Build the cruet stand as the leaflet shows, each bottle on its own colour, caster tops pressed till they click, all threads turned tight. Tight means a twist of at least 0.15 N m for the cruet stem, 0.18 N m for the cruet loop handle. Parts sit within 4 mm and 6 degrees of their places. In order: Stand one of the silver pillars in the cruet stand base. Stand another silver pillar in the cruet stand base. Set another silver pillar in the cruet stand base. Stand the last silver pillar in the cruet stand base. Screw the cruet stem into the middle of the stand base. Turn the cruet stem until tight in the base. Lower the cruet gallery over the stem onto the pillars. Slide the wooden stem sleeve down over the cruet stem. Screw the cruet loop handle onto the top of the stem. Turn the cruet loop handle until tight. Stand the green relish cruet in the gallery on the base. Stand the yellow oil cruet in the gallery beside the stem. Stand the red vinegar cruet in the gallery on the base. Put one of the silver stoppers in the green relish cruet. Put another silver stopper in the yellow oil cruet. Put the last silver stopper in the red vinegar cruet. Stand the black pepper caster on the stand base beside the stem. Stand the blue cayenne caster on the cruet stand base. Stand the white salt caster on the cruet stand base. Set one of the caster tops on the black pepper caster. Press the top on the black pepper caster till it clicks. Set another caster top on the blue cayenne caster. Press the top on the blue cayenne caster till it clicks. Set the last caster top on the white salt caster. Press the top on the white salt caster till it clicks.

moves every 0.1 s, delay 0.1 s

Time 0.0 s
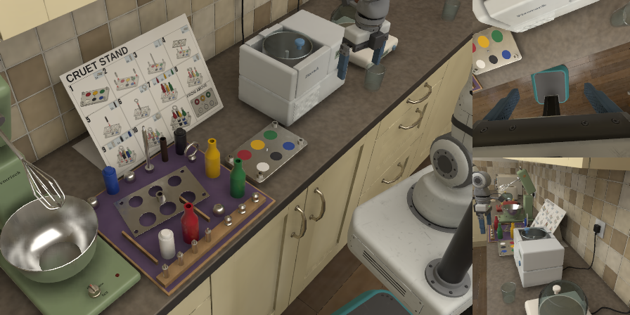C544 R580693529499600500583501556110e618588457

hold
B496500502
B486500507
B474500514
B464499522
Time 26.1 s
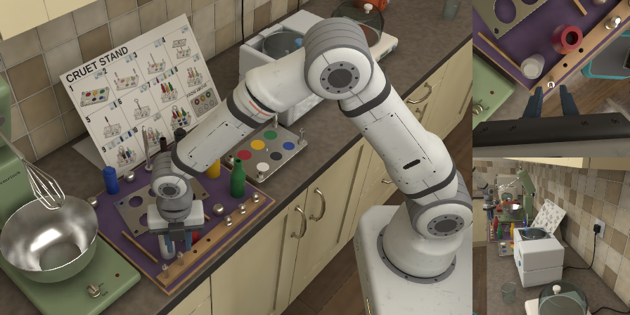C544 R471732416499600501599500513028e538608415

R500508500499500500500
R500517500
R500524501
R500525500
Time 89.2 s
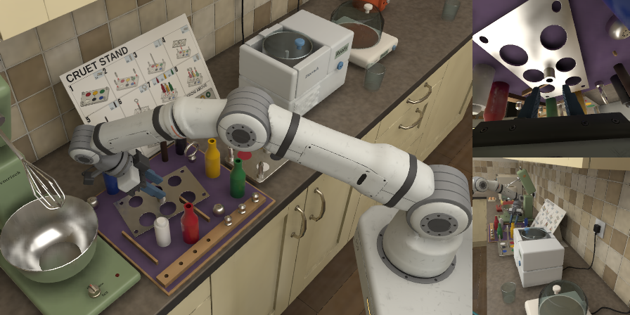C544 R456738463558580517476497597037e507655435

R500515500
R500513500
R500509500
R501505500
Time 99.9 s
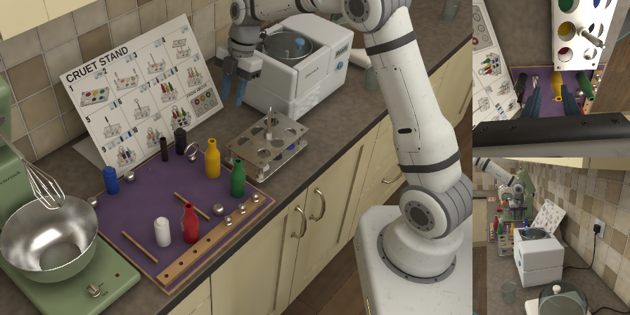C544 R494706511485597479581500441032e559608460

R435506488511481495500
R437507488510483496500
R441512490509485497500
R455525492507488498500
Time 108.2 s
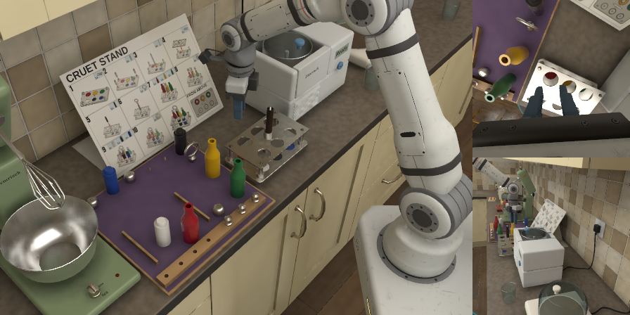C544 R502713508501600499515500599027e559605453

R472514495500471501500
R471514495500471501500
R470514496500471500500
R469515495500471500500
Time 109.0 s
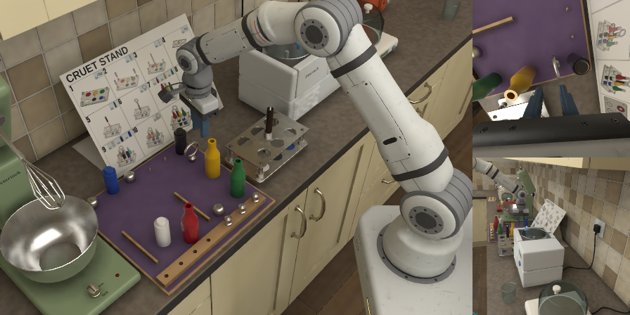C544 R477726503501600500437501578027e541618457

R491509499500494500500
R498502499500498500500
hold
hold
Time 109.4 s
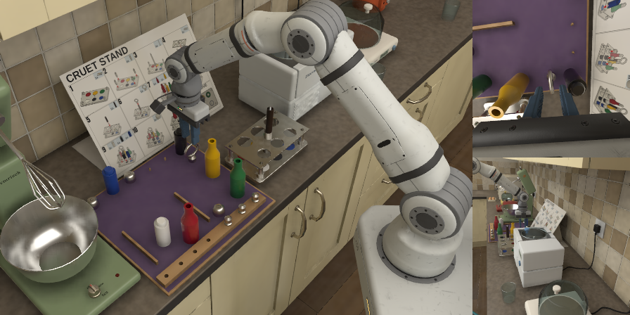C544 R472731502501600500428501569027e536623457

R500508501500499501500
R500516500
R501518500
R500513500
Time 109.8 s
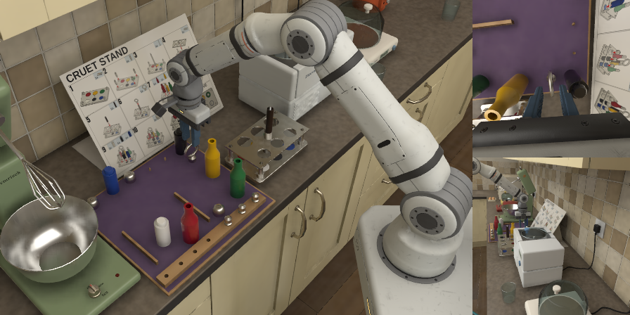C544 R472734502500600500427500569027e536624458

R501507500
hold
hold
hold
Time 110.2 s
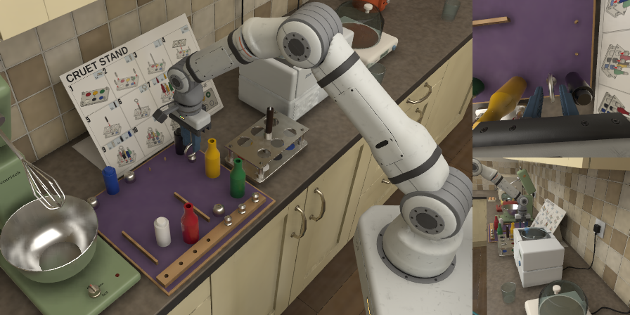C544 R472738502500600500427500569027e535625459

R500499500500500500473
hold
hold
hold
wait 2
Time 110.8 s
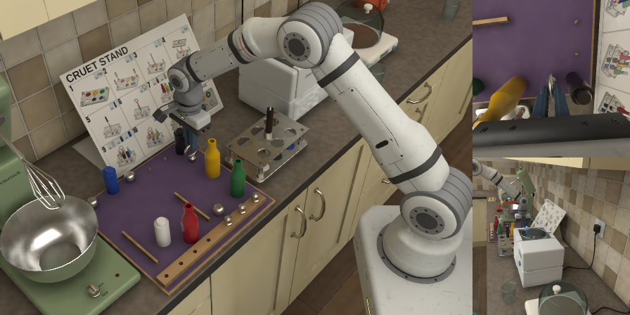C544 R472738502500600500427500569008e535625459

hold
hold
R500494500
R501484500
R506471501500506501500
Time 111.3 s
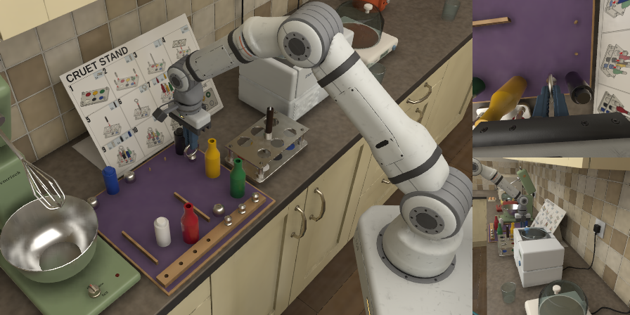C544 R472736502500600500427500569007e535625459

R515459502500514501500
R525455504500521500500
R533459505500525499500
R536467506500528499500
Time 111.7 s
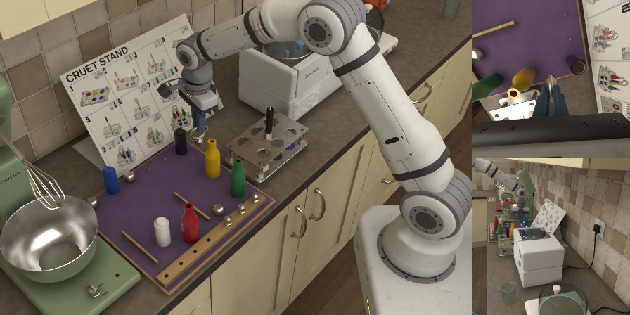C544 R479720504499600500444499583007e543616456

R537472506500529500500
R537475506500528500500
R538476506500528500500
R538476506500529499500
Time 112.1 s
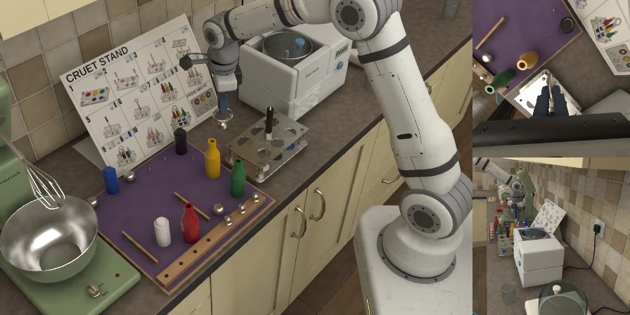C544 R495708506499600500482500598007e555606452

R539475506500529499500
R541474507500527500500
R543473507500526500500
R540478506500522500500
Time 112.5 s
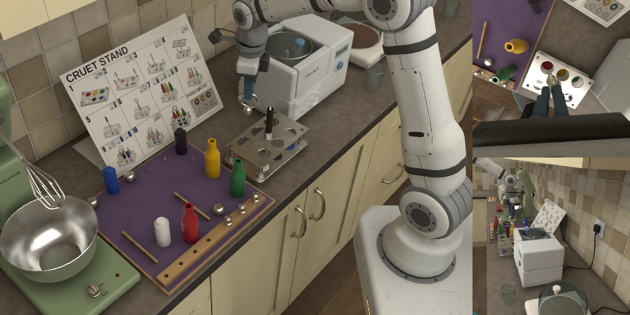C544 R511698509499600500523500597007e567599448

R532488505500515499500
R520496503500507499500
R508499502
R501499501500501500500
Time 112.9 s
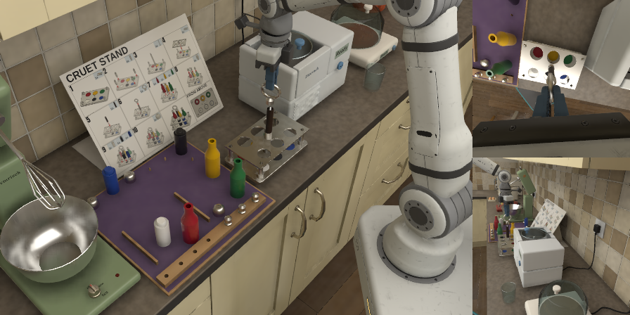C544 R523693511500600500541500591007e575595445

hold
R500500500500500500500
R500501499
R500503499
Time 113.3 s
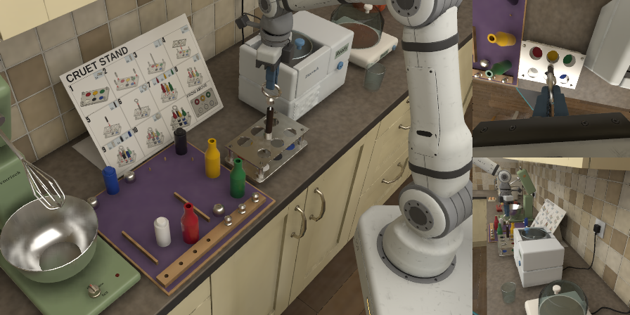C544 R523693511500600500541500591007e576595445

R499505500499500500500
R499506500
R500505500499500500500
R500503500
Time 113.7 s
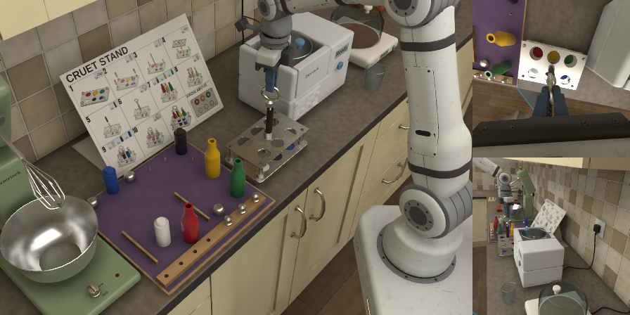C544 R523696511500600499541501591007e575596445

R500503500
R500504500
R500500500
hold
hold
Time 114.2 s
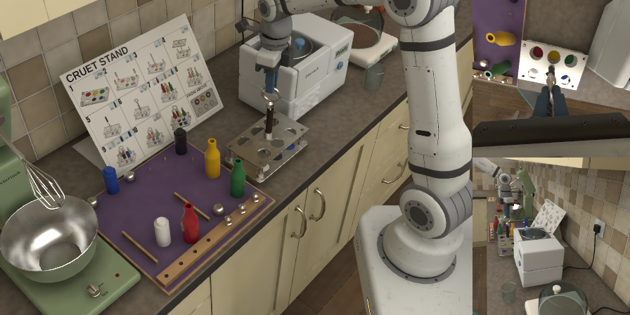C544 R523696511500600499541501591007e575596446

hold
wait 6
R500501500
R500503500
R500504500
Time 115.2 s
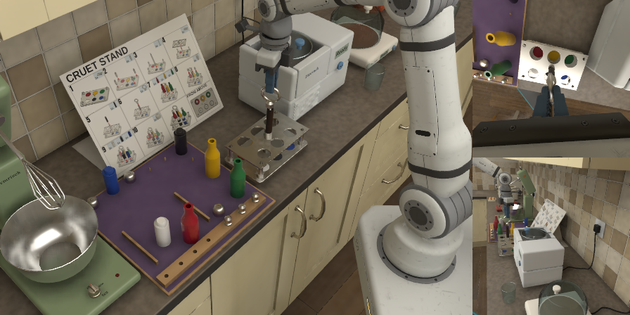C544 R523696511500600499541501591007e575596446

R500500500
hold
hold
hold
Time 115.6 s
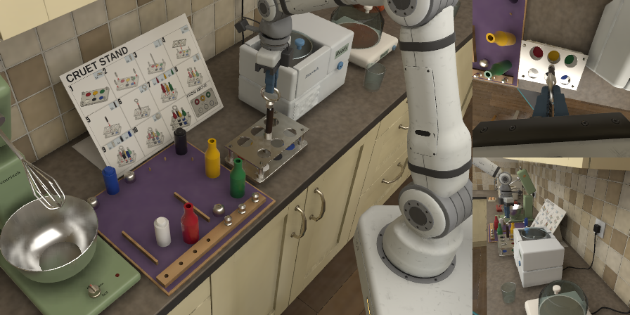C544 R523696511500600499541501591007e575596446

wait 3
R500499499
hold
R500500500
R500502500
R500503500
R500500500
hold
